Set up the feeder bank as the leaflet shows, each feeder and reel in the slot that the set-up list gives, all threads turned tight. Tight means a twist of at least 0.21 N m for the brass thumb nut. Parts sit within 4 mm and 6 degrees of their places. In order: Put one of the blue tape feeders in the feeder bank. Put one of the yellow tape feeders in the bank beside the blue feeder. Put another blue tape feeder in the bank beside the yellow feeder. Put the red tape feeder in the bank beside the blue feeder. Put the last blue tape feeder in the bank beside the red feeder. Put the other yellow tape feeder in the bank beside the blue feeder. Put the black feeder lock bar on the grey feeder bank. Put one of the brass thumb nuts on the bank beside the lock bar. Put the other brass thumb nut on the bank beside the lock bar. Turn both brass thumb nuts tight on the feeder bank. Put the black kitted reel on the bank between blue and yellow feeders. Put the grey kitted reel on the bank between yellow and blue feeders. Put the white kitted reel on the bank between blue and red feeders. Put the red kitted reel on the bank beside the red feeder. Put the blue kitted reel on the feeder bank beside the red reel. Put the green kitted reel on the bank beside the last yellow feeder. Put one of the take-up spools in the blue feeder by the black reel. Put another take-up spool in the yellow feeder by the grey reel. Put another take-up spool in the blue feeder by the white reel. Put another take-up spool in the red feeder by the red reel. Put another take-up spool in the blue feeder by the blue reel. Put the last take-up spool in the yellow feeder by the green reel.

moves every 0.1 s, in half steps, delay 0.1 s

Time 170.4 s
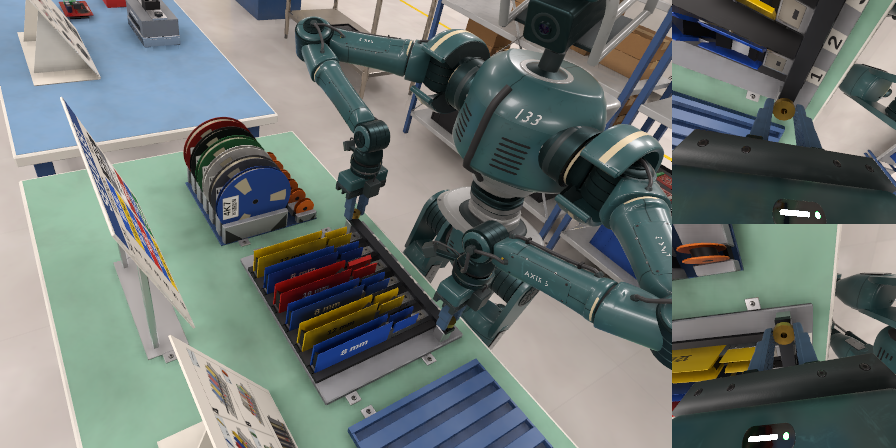C541 R536681469500600500589500545027e500607532 L581682395501600500587500549029e628606341

R498500502500614500500e501512508 L500500498500616498500
R498500502500616500500 L500500498498616498500
R498500502500616500500 L500500498498616498500e488486502
R498500502500616500500 L500500498500616498500
R498500502500616500500 L500500498500614498500
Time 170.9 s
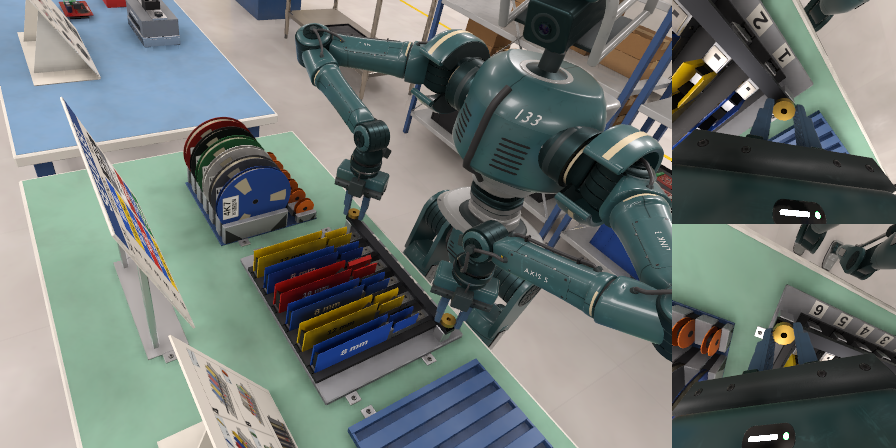C541 R536681469500600500584500446027e501611533 L581682395501600499586499449029e626602341

R498502502500616500500e503512506 L500500498500614498500e491480504
R498502502500614500500 L500500498498616498500
R498502502500614500500 L500500498498616498500
R498502502500616500500 L500500498500616498500
R498502502498616500500e504512509 L500500498498616498500
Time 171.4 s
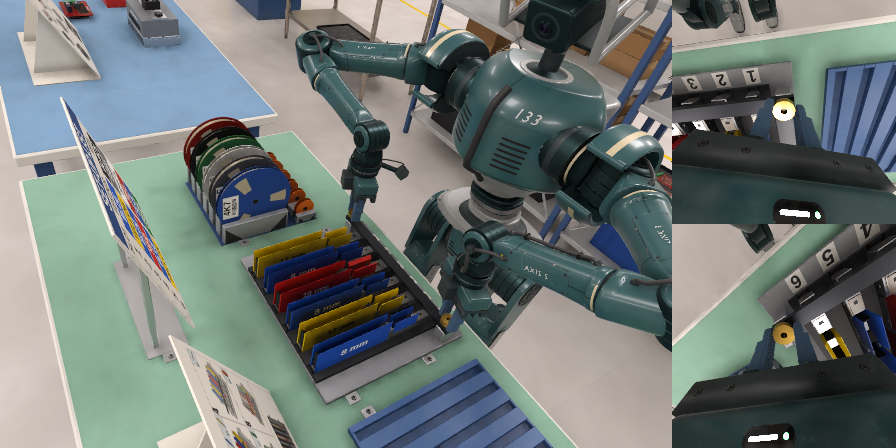C541 R536682469500600500497500400027e501615535 L581682395501600500500500400029e625599342

R498502502498616500500 L500500498498614498500
R498502502500598500500 L500500498500598498500
R498502502500556500500 L500500498498556500500e493488503
hold
hold
